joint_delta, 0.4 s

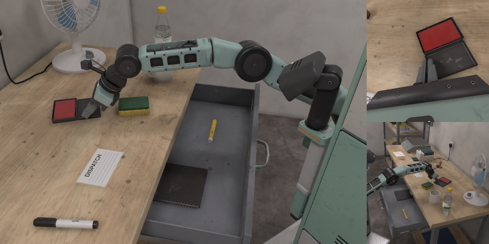R joints -53 57 15 39 -13 45 1, 657 578 176, 31 56 -77, 88 -48 0, 3. Torso joints 451. Camera -178 766 753, 67 -43 -60, -54 -84 0

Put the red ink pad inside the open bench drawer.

R502463500514503525505498
